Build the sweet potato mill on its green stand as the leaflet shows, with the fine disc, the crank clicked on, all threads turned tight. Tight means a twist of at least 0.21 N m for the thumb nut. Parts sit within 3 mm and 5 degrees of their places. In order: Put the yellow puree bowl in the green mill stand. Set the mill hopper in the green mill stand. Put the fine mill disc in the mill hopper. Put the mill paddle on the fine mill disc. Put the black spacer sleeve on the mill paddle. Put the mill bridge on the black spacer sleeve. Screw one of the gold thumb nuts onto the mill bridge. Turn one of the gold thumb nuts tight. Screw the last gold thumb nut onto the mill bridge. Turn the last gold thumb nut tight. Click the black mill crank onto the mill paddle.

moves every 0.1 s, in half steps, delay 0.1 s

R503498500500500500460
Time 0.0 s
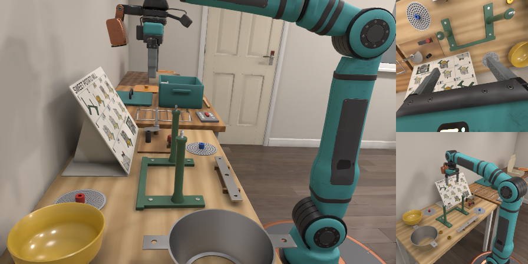C520 R473531441500600500509500400110

R498502494500500503460
R495508484499502506460
R487522465498502511460
R476538443496504518476
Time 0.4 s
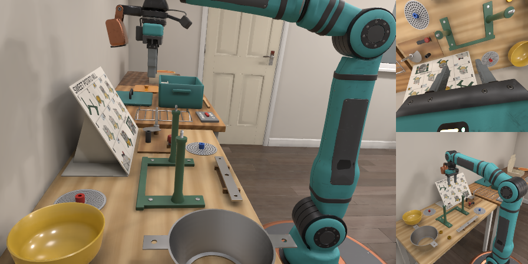C520 R472532439498600500508500400052

R465554422495506526500
R457566405494508532500
R453572393492508536500
R451574390491508539500
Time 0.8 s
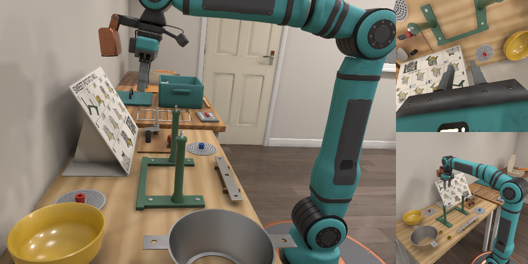C520 R466541427485599497505498400038

R450576388491508539500
R450576388491510539500
R450576388491510539500
R450576388491508539500
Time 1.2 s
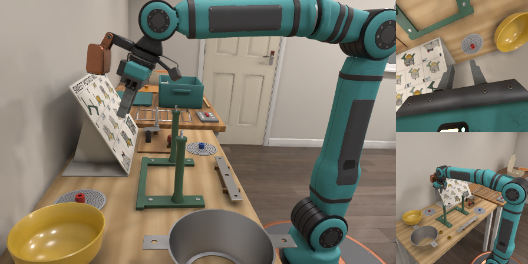C520 R458554408464593494501494400038

R450574388491508539500
R451574387491508539500
R450574388491508539500
R450572388491508539500
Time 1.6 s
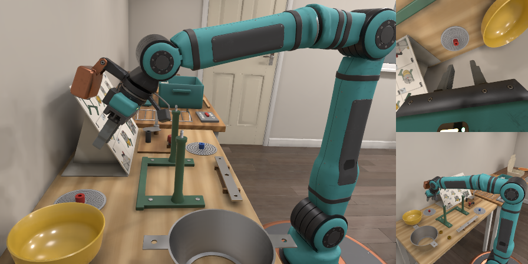C520 R449567390445583493497490401038

R453570393491508539500
R459564401490506534500
R469552421493504528500
R482542449495502516500
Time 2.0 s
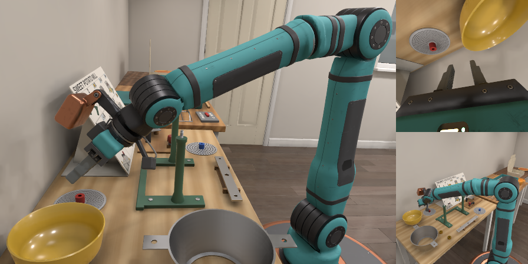C520 R442578373429570493495485401038

R491526474497500510500
R498514491
R500506497
hold
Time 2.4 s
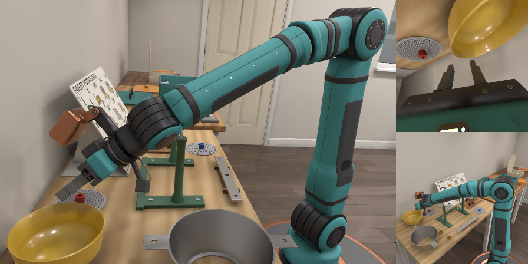C520 R440583368425566492496483402038

hold
R501496502
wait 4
R502496503
R502494503
hold
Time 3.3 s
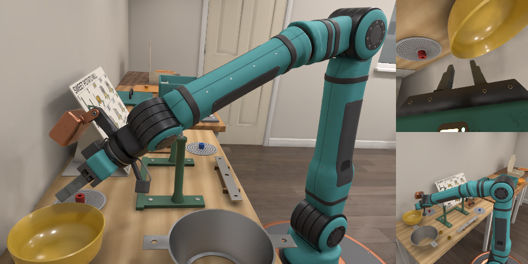C520 R440583368425566492496483402038

hold
hold
R503500500
R503506500
R501516502
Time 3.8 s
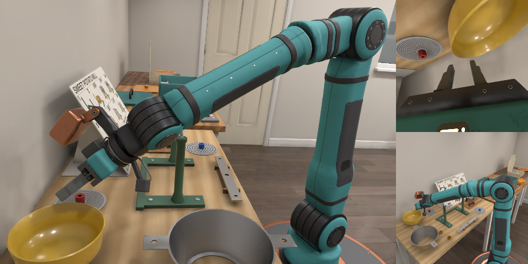C520 R440583368425566492496483402038

R501532502498502501500
R501546502
R501554502
R501554502
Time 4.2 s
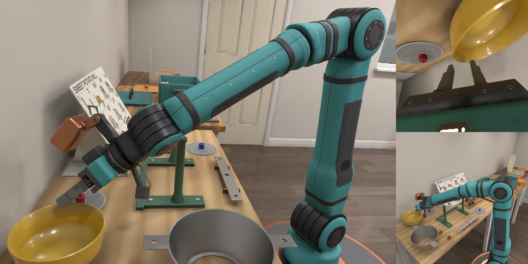C520 R440587368425566492495482402038

R501544502
R501532502
R504518502
R501508502
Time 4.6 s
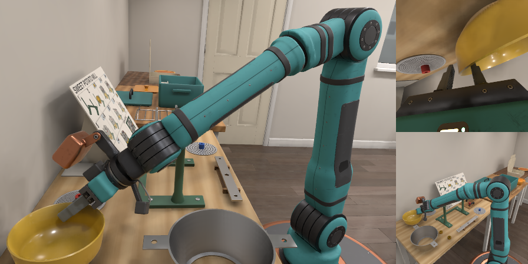C520 R440596368425566492495482402038

hold
R501498502
hold
hold
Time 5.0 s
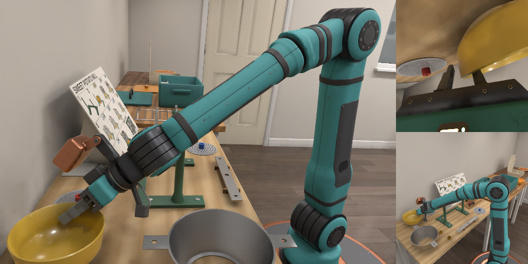C520 R440597368425566492495482402038

R501498502500500500462
hold
hold
hold
hold
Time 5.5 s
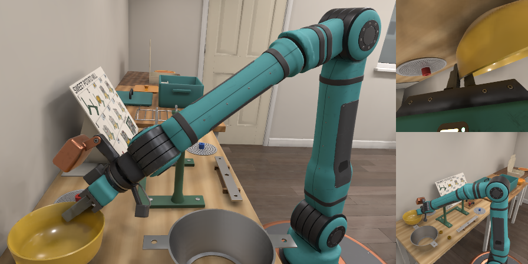C520 R440597368425566492495482402010

hold
R503490500
R503480500
R504454502
R505424504
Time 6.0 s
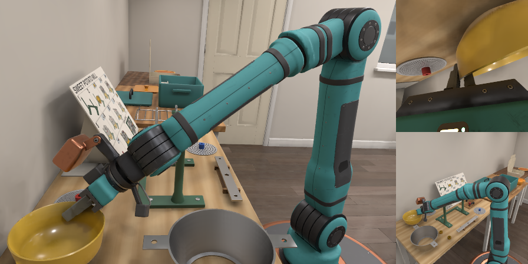C520 R440596368425566492495483402010

R512394513498502501500
R522378526497506500500
R536374543497512500500
R551384562497518500500
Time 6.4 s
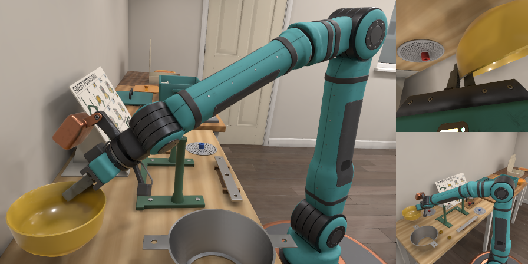C520 R441583370425566493494483402010

R565400579498524501500
R576420593498530501500
R585434602498532501500
R588444606498534501500
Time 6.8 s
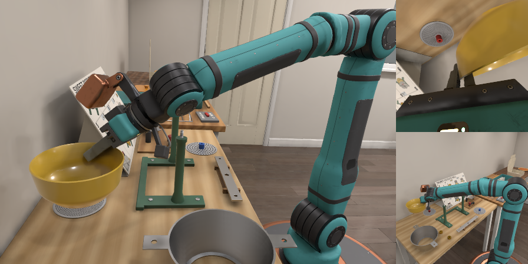C520 R450566381425566502482483403010

R589446608498534501500
R591450610498534501500
R592450608500534500500
R592450608500534500500
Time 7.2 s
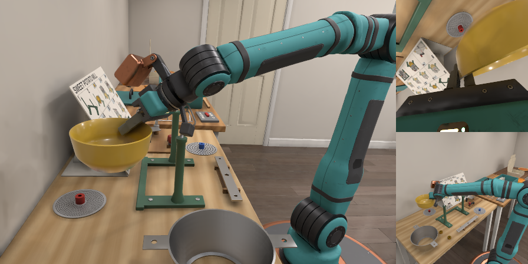C520 R464557399426566516465482408010

R592450608499534498500
R592448608498536501500
R592450608498536501500
R594454607498536501500
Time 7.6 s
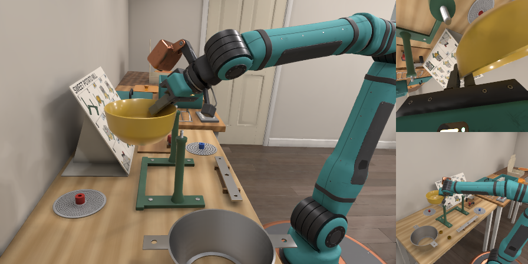C520 R479549416431566529448483416010

R594472607500534500500
R593498606500534500500
R583536596500530500500
R566576576498524501500
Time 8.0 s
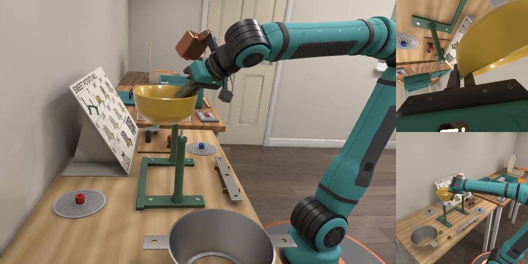C520 R494544434438566542433483428010

R545610551498518501500
R526628528
R514636512
R507638502
